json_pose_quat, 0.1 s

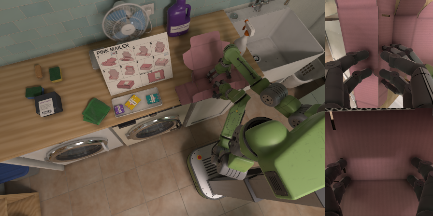R 554 -43 916, 0 0 -100, 2 100 0, 113, tips 18 -64 147, 18 65 147, -18 63 146, -18 -64 147. L 465 24 966, 67 -3 -74, 74 -4 67, 19, tips 18 10 143, 18 -25 145, -18 -20 144, -18 9 142. Base. Camera 64 549 2021, 34 -14 -93, -34 -94 2
{"right": {"position": [0.554, -0.043, 0.916], "rotation": [0.002, 0.012, 1.000, -0.001], "gripper": 0.113, "thumb": [0.018, -0.064, 0.147], "index": [0.018, 0.065, 0.147], "middle": [-0.018, 0.063, 0.146], "ring": [-0.018, -0.064, 0.147]}, "left": {"position": [0.465, 0.024, 0.966], "rotation": [0.259, 0.678, 0.641, 0.248], "gripper": 0.019, "thumb": [0.018, 0.010, 0.143], "index": [0.018, -0.025, 0.145], "middle": [-0.018, -0.020, 0.144], "ring": [-0.018, 0.009, 0.142]}, "base": [0.000, 0.000, 0.000]}

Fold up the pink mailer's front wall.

{"right": {"position": [0.551, -0.043, 0.901], "rotation": [0.000, 0.013, 0.999, -0.029], "gripper": 0.111, "index": [0.018, 0.064, 0.148], "middle": [-0.018, 0.062, 0.147], "ring": [-0.018, -0.063, 0.147]}, "left": {"position": [0.455, 0.025, 0.967], "rotation": [0.252, 0.681, 0.644, 0.241], "gripper": 0.020, "thumb": [0.018, 0.018, 0.145], "index": [0.018, -0.022, 0.145], "middle": [-0.018, -0.021, 0.145], "ring": [-0.018, 0.017, 0.145]}}
